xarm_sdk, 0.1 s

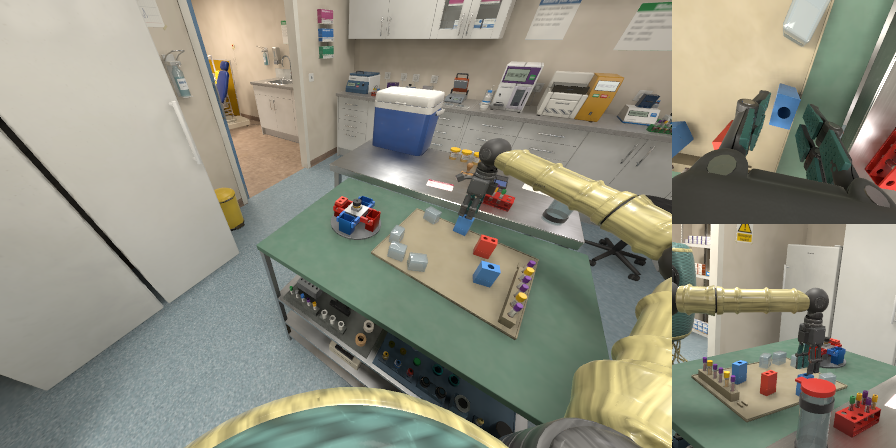R 721 -669 120, -1 -1 -100, 57 -82 0, 46. Base. Head -12 40. Camera 134 -22 639, 75 -15 -64, -20 -98 0
arm.set_servo_cartesian([720.9, -668.9, 119.7, 179.9, 0.8, 34.4])
arm.set_gripper_position(346)
base.move(0.0, 0.0, 0.0)
head.move(-11.5, 39.8)

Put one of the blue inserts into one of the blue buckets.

arm.set_servo_cartesian([720.5, -668.6, 116.1, 180.0, 0.8, 34.4])
base.move(-0.2, 0.0, 0.0)
head.move(-11.4, 39.8)
